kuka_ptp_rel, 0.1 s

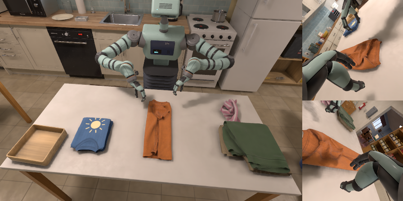R joints 68 57 -47 104 85 -65 26, 583 -120 930, 19 4 -98, 64 75 16, 45, tips 12 10 105, 17 68 105, 3 68 105. L joints 67 65 -48 123 85 -74 48, 498 125 931, 9 -1 -100, -71 70 -7, 45, tips 12 -11 105, 18 -68 105, 4 -68 105. Torso joints 187. Base. Camera 1299 -9 1610, -72 -4 -70, -8 100 2

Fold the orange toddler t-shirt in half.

R: PTP_REL {A1 0.19, A2 -0.52, A3 -1.00, A4 1.84, A5 -2.14, A6 -2.19, A7 7.00}
R: GRIP(45.7)
L: PTP_REL {A1 0.43, A2 -1.67, A3 -1.06, A4 0.14, A5 -2.37, A6 -1.82, A7 5.15}
L: GRIP(45.5)
